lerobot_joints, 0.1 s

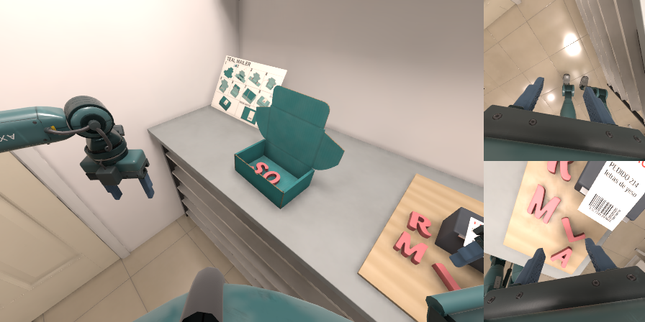R joints 101 127 -101 126 -96 91 -165, 187 -505 962, 1 1 -100, -25 -97 -1, 70. L joints 101 48 -104 106 -84 83 -129, 447 209 991, -1 0 -100, -10 -100 0, 70. Torso joints 424. Base. Head -9 41. Camera 112 -13 1359, 74 -11 -66, -15 -99 0
{"right_j1.pos": 100.8, "right_j2.pos": 126.6, "right_j3.pos": -101.4, "right_j4.pos": 126.4, "right_j5.pos": -96.0, "right_j6.pos": 91.1, "right_j7.pos": -165.2, "right_grip.pos": 64, "left_j1.pos": 100.9, "left_j2.pos": 47.9, "left_j3.pos": -103.8, "left_j4.pos": 105.7, "left_j5.pos": -84.0, "left_j6.pos": 83.1, "left_j7.pos": -129.1, "left_grip.pos": 63, "t1.pos": 423.7, "forward.pos": 0.0, "left.pos": 0.0, "turn_left.pos": 0.0, "pan.pos": -8.6, "tilt.pos": 41.2}

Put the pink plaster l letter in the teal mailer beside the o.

{"right_j1.pos": 100.4, "right_j2.pos": 127.7, "right_j3.pos": -101.4, "right_j4.pos": 124.9, "right_j5.pos": -96.7, "right_j6.pos": 90.7, "right_j7.pos": -171.1, "right_grip.pos": 64, "left_j1.pos": 100.7, "left_j2.pos": 47.9, "left_j3.pos": -103.9, "left_j4.pos": 105.6, "left_j5.pos": -84.1, "left_j6.pos": 82.9, "left_j7.pos": -129.1, "left_grip.pos": 63, "t1.pos": 424.6, "forward.pos": 0.1, "left.pos": 0.1, "turn_left.pos": 0.0, "pan.pos": -8.6, "tilt.pos": 41.2}
